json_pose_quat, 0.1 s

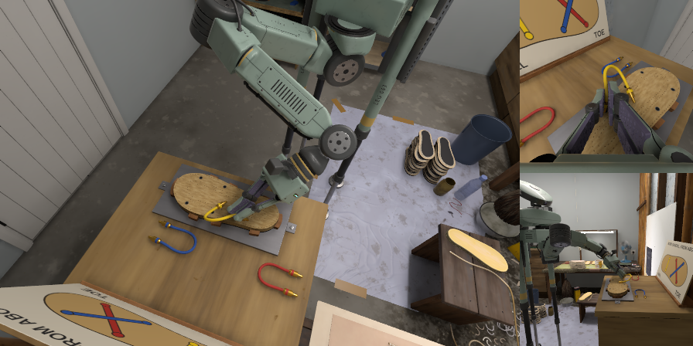R 724 14 908, 73 -44 -52, -52 -86 0, 5. Camera 935 167 1438, -50 -27 -82, -54 84 5
{"arm": {"position": [0.724, 0.014, 0.908], "rotation": [0.129, 0.841, -0.235, 0.470], "gripper": 0.005}}

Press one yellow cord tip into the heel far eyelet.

{"arm": {"position": [0.723, 0.016, 0.903], "rotation": [0.127, 0.845, -0.233, 0.463], "gripper": 0.000}}
